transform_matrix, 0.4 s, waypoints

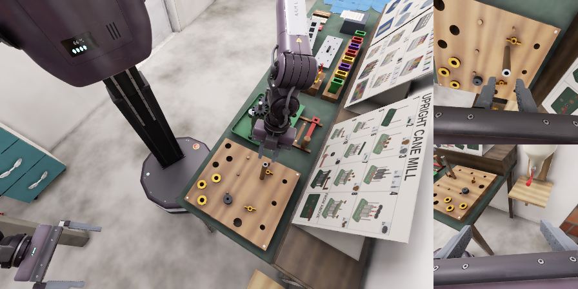R 462 -284 213, 47 67 -57, 82 -57 0, 110. L 481 269 170, 14 -19 -97, 80 60 0, 31. Base. Camera 680 18 766, -47 20 -86, 53 84 -9
right matrix: 0.327 0.821 0.468 0.462 0.471 -0.571 0.672 -0.284 0.819 0.001 -0.573 0.213; gripper: 0.110
left matrix: -0.583 0.801 0.136 0.481 0.778 0.598 -0.189 0.269 -0.233 -0.005 -0.972 0.170; gripper: 0.031
base: 0.000 0.000 0.000

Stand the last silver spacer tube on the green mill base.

right matrix: 0.318 0.826 0.465 0.462 0.473 -0.563 0.678 -0.284 0.822 0.005 -0.570 0.213
left matrix: -0.581 0.801 0.146 0.487 0.778 0.599 -0.190 0.262 -0.240 0.003 -0.971 0.152
base: 0.000 0.001 -0.001
